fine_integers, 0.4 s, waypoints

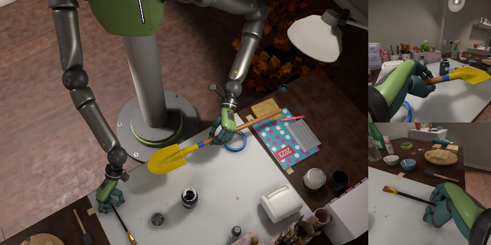R 731 -15 -2, 43 31 -84, 62 -78 3, 10, tips 17 29 106, 18 65 108, 6 43 74, -10 40 66, -22 39 60. L 463 344 105, 57 -52 -63, -82 -40 -42, 7, tips 16 -34 124, 21 -61 125, 4 -50 125, -12 -50 121, -27 -52 109. Camera 1053 317 1387, -46 -6 -89, -8 100 -3
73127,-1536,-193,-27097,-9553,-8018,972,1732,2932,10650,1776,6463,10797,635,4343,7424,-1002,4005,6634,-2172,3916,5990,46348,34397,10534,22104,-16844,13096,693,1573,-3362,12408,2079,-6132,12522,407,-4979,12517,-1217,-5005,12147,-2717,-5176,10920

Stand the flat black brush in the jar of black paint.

73042,-1566,-566,-27091,-9558,-7997,958,1730,2892,10611,1714,6438,10717,596,4380,7410,-1003,4005,6640,-2152,3919,6000,46339,34410,10561,22103,-16849,13094,0,1692,-4629,12026,2078,-5306,12318,444,-4585,12315,-1217,-4998,12147,-2729,-5214,10920
